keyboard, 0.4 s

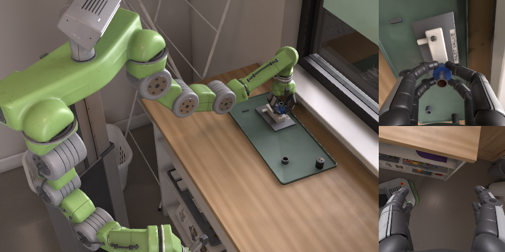R -7 1252 755, 41 90 14, 58 -14 -80, 126, tips 18 -74 147, 18 74 147, -18 74 147, -18 -74 147. L 324 1313 1550, 0 100 0, 98 0 19, 11, tips 19 13 145, 18 -14 145, -18 -14 145, -18 15 145. Base. Camera 1391, -2 67 74, 100 4 0

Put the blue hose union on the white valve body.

L> thumb 1 11 4 index -2 -18 7 middle -2 -18 7 ring -2 20 8
